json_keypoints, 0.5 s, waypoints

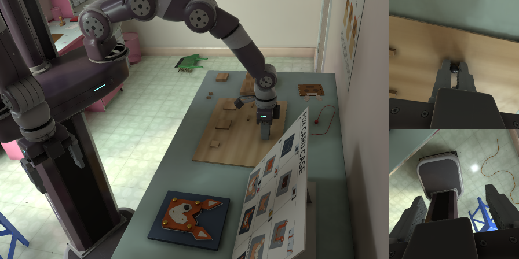R 287 -168 222, 0 0 -100, 0 -100 0, 94. L 477 449 23, 0 0 -100, 43 -90 0, 14. Base. Camera 962 -363 746, -58 57 -59, 75 65 -11
{"right": {"points": [287.7, -167.9, 341.5, 287.4, -111.2, 221.4, 287.4, -225.2, 221.6]}, "left": {"points": [475.9, 448.9, 142.9, 483.7, 434.0, 22.9, 469.3, 464.6, 22.9]}, "base": [0.0, 0.0, 0.000]}

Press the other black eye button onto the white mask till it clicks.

{"left": {"points": [476.5, 435.0, 164.4, 481.5, 426.5, 44.4, 473.0, 444.6, 44.4]}, "base": [-0.1, 0.1, 0.000]}
